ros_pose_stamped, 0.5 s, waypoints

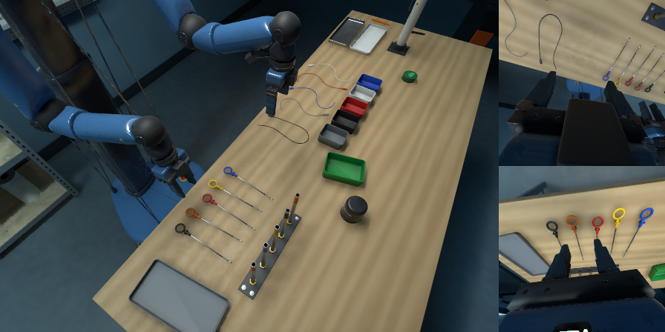R 468 -166 137, 27 -2 -96, 5 100 -1, 45. L 617 163 275, 0 0 -100, 0 -100 0, 94. Camera 828 -449 844, -26 51 -82, 89 45 0
right_pose: {position: {x: 0.4680, y: -0.1663, z: 0.1367}, orientation: {x: 0.024, y: 0.990, z: -0.009, w: 0.138}}
right_gripper: {position: 0.0449}
left_pose: {position: {x: 0.6173, y: 0.1629, z: 0.2750}, orientation: {x: -1.000, y: 0.000, z: 0.000, w: 0.000}}
left_gripper: {position: 0.0940}

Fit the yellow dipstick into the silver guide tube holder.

right_pose: {position: {x: 0.4615, y: -0.0535, z: 0.0467}, orientation: {x: 0.042, y: 0.963, z: -0.012, w: 0.265}}
left_pose: {position: {x: 0.6171, y: 0.1624, z: 0.2756}, orientation: {x: -1.000, y: 0.000, z: 0.000, w: 0.000}}
